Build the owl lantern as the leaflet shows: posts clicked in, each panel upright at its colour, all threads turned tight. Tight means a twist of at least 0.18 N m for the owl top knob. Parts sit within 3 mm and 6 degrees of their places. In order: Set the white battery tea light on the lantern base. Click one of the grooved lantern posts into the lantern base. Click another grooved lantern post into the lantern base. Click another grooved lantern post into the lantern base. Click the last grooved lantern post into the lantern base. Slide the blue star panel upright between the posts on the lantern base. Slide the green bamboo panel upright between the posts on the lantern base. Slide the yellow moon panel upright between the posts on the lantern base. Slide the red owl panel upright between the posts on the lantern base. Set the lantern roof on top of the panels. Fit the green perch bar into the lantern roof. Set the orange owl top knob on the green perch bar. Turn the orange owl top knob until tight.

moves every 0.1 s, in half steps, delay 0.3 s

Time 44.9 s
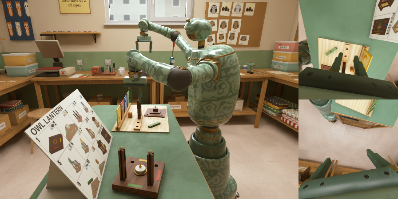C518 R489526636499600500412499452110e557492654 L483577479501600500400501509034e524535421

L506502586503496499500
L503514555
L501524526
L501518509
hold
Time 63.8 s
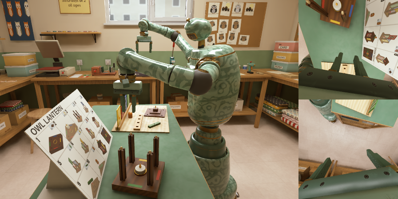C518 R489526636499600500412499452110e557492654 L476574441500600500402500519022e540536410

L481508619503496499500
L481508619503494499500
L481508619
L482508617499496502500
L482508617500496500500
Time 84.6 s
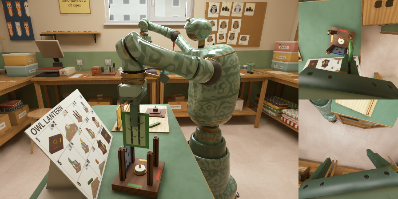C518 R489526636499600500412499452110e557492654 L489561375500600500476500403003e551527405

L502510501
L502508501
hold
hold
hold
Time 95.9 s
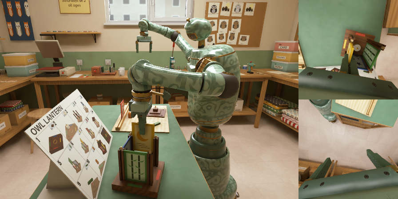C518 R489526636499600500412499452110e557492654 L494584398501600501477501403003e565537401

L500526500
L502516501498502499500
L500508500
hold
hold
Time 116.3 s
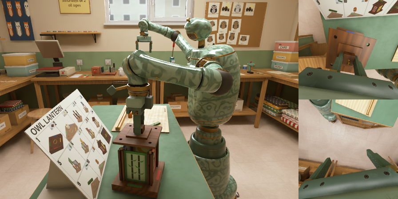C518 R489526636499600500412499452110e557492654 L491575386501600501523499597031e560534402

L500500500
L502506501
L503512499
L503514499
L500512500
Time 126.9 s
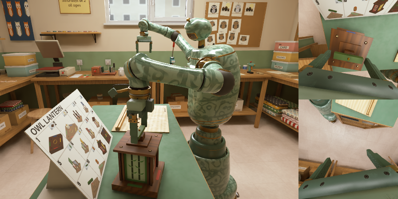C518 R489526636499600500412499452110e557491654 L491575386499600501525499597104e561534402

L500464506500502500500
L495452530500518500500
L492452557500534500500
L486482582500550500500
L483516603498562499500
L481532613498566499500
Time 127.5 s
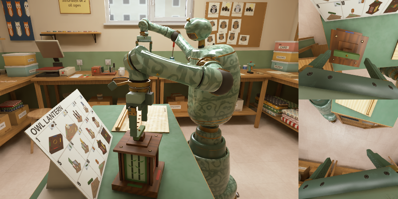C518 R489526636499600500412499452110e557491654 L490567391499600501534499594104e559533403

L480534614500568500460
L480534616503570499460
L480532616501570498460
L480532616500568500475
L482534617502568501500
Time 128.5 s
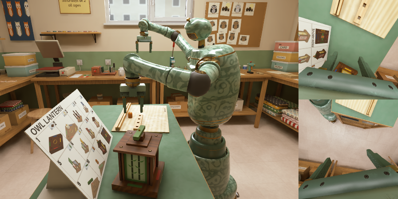C518 R489526636499600500412499452110e557491654 L481582451500600500600500497064e538537411

L480532614502568501500
L480532614500568500500
L480532614500568500500
L480532614502568501500
L481532613502568501500
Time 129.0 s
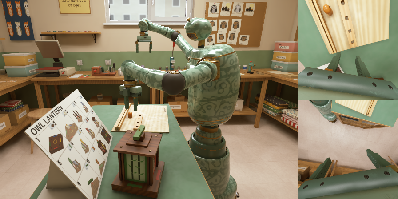C518 R489526636499600500412499452110e557491654 L476591483502600500577499436046e517540428

L484530601502560501500
L487526581502548501500
L490528550502530501500
L494532521499514502500
L498520506
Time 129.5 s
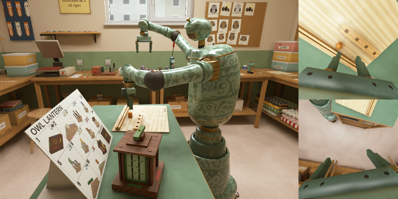C518 R489526637499600500412499452110e557491654 L471600514502600500523500403046e504542450

L502506501502500501500
hold
L501498498
hold
hold
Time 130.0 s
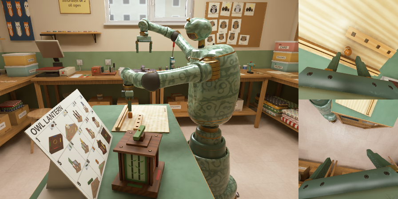C518 R489526636499600500412499452110e557491654 L470605517502600501516500401046e503545453

L500512500
L502526501
L502538501
L502546501e502532505
L502542501e504532506
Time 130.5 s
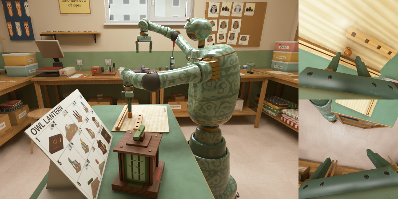C518 R489526637499600500412499452110e557491654 L470608517502600501516500401046e503546453

L502530501
L500514500
hold
hold
L502498501500500500460
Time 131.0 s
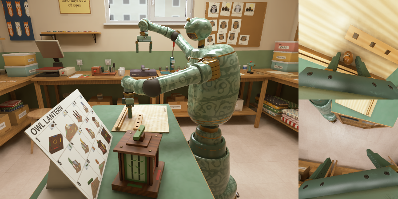C518 R489526636499600500412499452110e557491654 L470617517502600501516500401046e504552454

L502498501500500500460
L500498500500500500460
L500500500500500500490
L500500500500500500490
L503500499500500500490
hold
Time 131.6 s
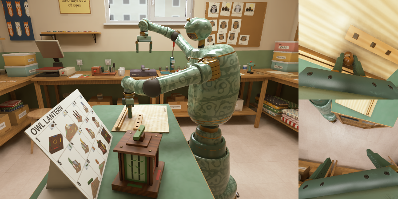C518 R489526637499600500412499452110e557491654 L470617518502600501517500401026e504552454

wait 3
L501482498
L502466494500494500500
L504454478500474500500
L508452460500454500500
L510458444500438500500
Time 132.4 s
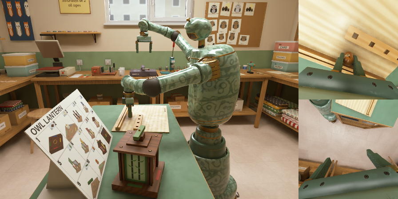C518 R489526637499600500412499452110e557491654 L470614517502600501518500402026e504550453

L511468436500428500500
L513474432500424500500
L513474432500424500500
L513472432498424499500e531500452
L512474434498424499500e535504451
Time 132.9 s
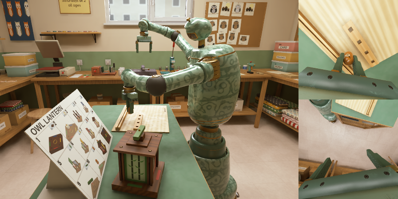C518 R489526636499600499412499452110e557491654 L473603502501600501570500429026e510547439

L512474434500426500500
L513474432500426500500
L513474432500424500500
L512474434500424500500
L512472434500424500500
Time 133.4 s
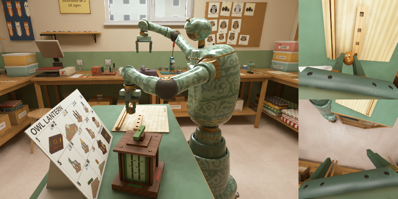C518 R489526636499600499412499452110e557491654 L476596483501600501600499493026e520546426

L512472434500424500500
L513474432500426500500
L513474432498426499500
L514474435499424497500
L512474434500424500500
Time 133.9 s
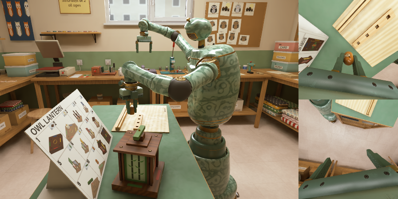C518 R489526636499600499412499452110e557491654 L478589465500600501579499562026e531544415

L513472432500424500500
L513472432500424500500
L512474434500426500500
L512474434498426499500
L513474432498424499500
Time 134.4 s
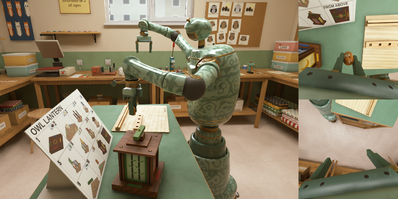C518 R489526636499600500412499452110e557491654 L482581446501600501517499599026e542541409

L513474432499424502500
L512474434499426502500
L512472434500426500500
L512472434500424500500
L513474432498424499500
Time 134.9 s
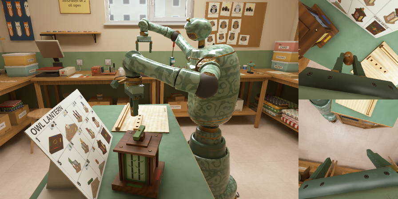C518 R489526636499600500412499452110e557491654 L484574427500600501447500585026e551537405

L513474432498426499500
L512472434500426500500
L512472434500424500500
L514474435500424500500
L512474434498426499500
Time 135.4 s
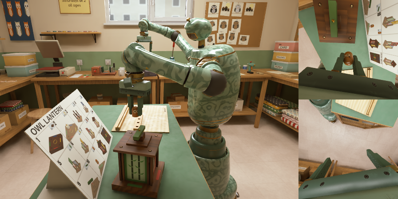C518 R489526636499600500412499452110e557491654 L487567409501600501404500528026e556535403

L512476434498426499500
L512492440500432500500
L511510449497444501500
L506526468497466501500
L502530490500486500500
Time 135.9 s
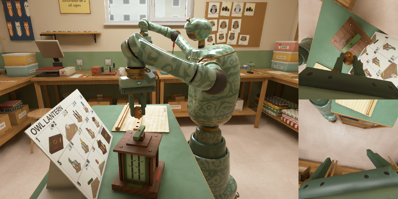C518 R489526636499600500412499452110e557491654 L491562389501600501411501454026e556534403

L500520500
hold
hold
hold
L503504499500502500500
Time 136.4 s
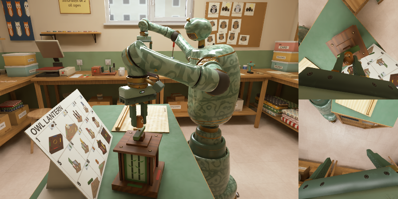C518 R489526636499600500412499452110e557491654 L491567387500600501417501445026e558534403

L503510499
L500512500
L500510500
L500508500
L502504501
hold
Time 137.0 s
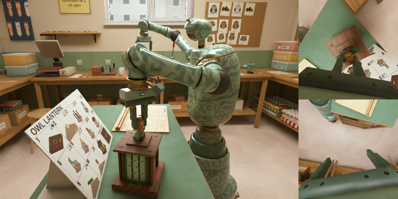C518 R489526636499600500412499452110e557491654 L491569386501600501416501445026e559534403

L500500500
hold
hold
L502500501500528500500
L502500501500560500500
L503500499500584500500
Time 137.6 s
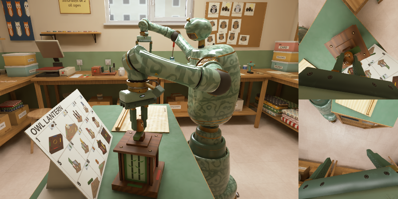C518 R489526636499600500412499452110e557491654 L491570387501600501416501445026e559534403

L503500499500600500500
L503500499500606500500
L503500499500608500500
L501500498500608500500
L501500498500608500500
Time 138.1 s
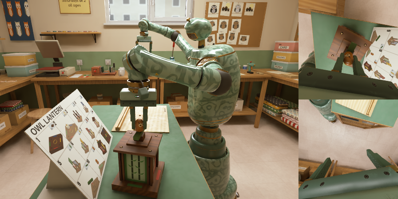C518 R489526637499600500412499452110e557491654 L491570387500600501403500522026e559534403

L501500498500608500500
L501500498500608500500
L501502498500608500500
L501502498498608499500
L501502498498608499500
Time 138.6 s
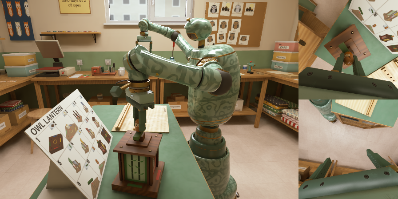C518 R489526636499600500412499452110e557491654 L491570386500600501469499595026e559534403

L501502498500608500500
L498502499498608499500
L498502499498608499500
L498502499500608500500
L498502499500606500500
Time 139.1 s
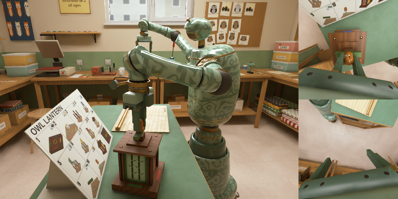C518 R489526637499600500412499452110e557491654 L491570386500600501566499575026e559534403

L500502500498586499500
L500502500498562499511
L500502500500534500500
L500500500500506500500
L500498500500472500500
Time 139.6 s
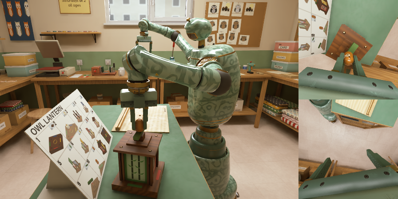C518 R489526636499600500412499452110e557491654 L491571386501600501600499500037e559534403

L499498502499444502500
L502498501499418502500
L502498501500400500500
L500500500500394500500
L500500500500392500500
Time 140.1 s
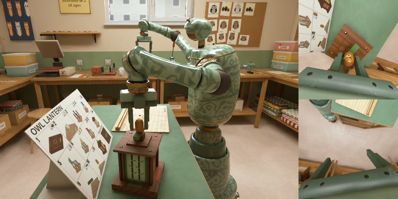C518 R489526636499600500412499452110e557491654 L491571386500600501594500534037e559534403

L502498501500392500500
L502498501500392500500
L500500500499392502500
L500500500499392502500
L502498501500392500500
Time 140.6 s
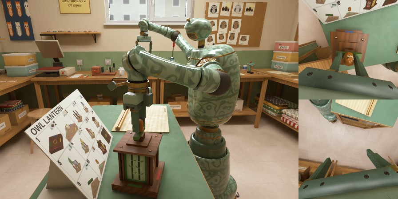C518 R489526636499600500412499452110e557491654 L491571386501600501520499598037e559535403

L502498501500392500500
L500500500500394500500
L500500500500394500500
L502500501500392500500
L502498501499392502500
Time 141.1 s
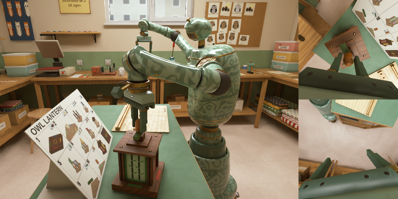C518 R489526636499600500412499452110e557491654 L491571386501600501426500568037e559535403

L502498501499392502500
L502500501500392500500
L500500500500392500500
L500498500500392500500
L502498501502392501500
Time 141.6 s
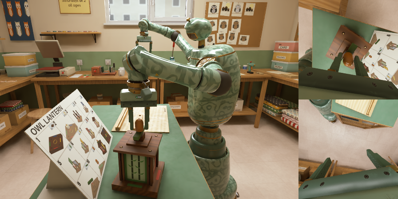C518 R489526636499600500412499452110e557491654 L491571386500600501404501472037e559535403

L502500501502392501500
L502500501500394500500
L500500500500394500500
L500498500500392500500
L502498501500396500500
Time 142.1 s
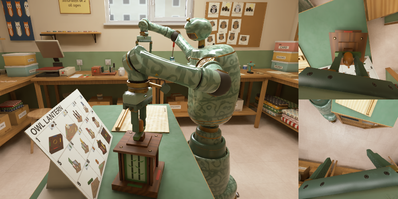C518 R489526636499600500412499452110e557491654 L491571386501600501475501403037e559535403

L502500501500414500500
L502498501499438502463
L500498500500468500500
hold
L500500500
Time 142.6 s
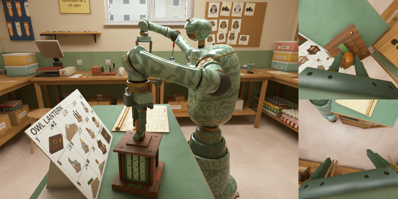C518 R489526636499600500412499452110e557491654 L491571386500600501556500417035e559535403

hold
hold
L502500501500528500500
L502500501500558500500
L502500501500582500500
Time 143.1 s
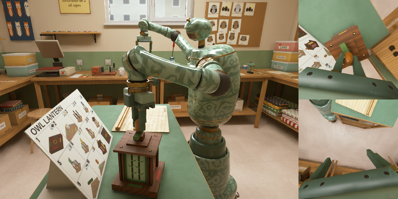C518 R489526636499600500412499452110e557491654 L491571386501600501560500420026e558535403

L500500500500600500500
L500500500500606500500
L502500501500608500500
L502500501498608499500
L500500500498608499500
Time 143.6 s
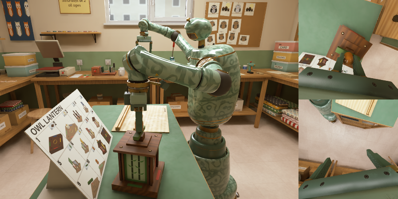C518 R489526636499600500412499452110e557491654 L491571386500600501484501401026e559535403

L500500500499608497500
L500500500499608497500
L502500501500608500500
L502500501500608500500
L503500499498608499500
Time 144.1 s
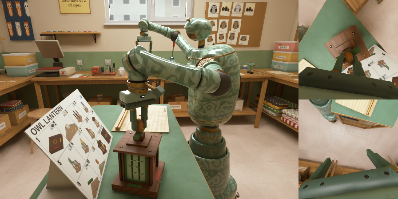C518 R489526636499600500412499452110e557491654 L491571386501600501407501463026e559535403

L501500498498608499500
L500500500498608499500
L500500500500608500500
L503500499500608500500
L502500501498608499500
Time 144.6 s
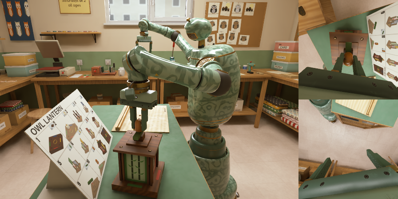C518 R489526636499600500412499452110e557491654 L491571386500600501420500560026e559535403

L500500500498606499500
L501502498500606500500
L501502498500608500500
L500500500498608499500
L500500500500608500500
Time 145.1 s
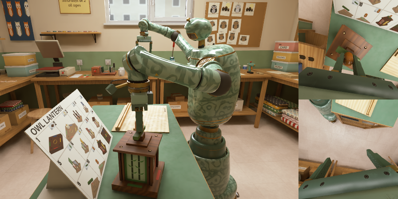C518 R489526636499600500412499452110e557491654 L491571386500600501510499599026e559535403

L500502500500608500500
L500502500498608499500
L501502498500604500500
L501502498500586500500
L500502500500562500511
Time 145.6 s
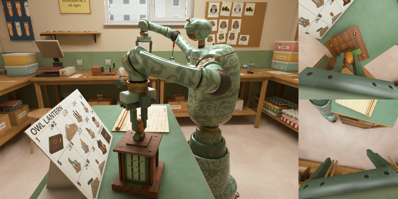C518 R489526637499600500412499452110e557491654 L491571386501600501591499543026e559535403

L500500500500532500500
hold
hold
L502500501499496502500
L503500499500472500500
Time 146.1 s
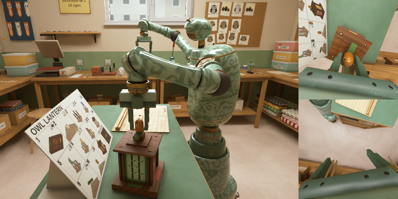C518 R489526636499600500412499452110e557491654 L491571386501600501600499495037e559535403

L503498499500444500500
L500498500500418500500
L500498500500400500500
L500498500500394500500
L502500501499394502500
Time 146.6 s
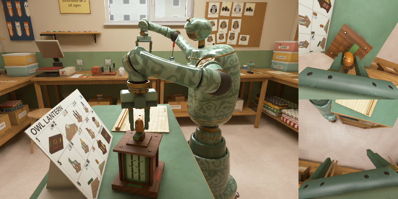C518 R489526636499600500412499452110e557491654 L491571386501600501594499534037e559535403

L502500501499392502500
L500498500500392500500
L500498500500392500500
L500500500500392500500
L502498501500392500500
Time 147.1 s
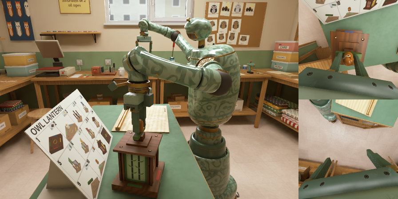C518 R489526636499600500412499452110e557491654 L491571386500600501520499598037e559535403

L502498501499392502500
L500500500499392502500
L500498500500394500500
L502498501500394500500
L502500501500392500500
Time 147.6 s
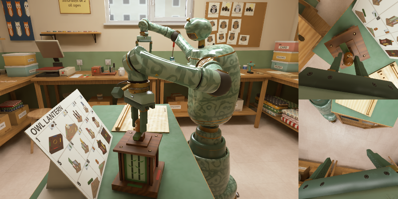C518 R489526636499600500412499452110e557491654 L491571386500600501420500560037e559535403

L502500501500392500500
L500498500502392501500
L500498500500392500500
L502500501500392500500
L502500501499392502500
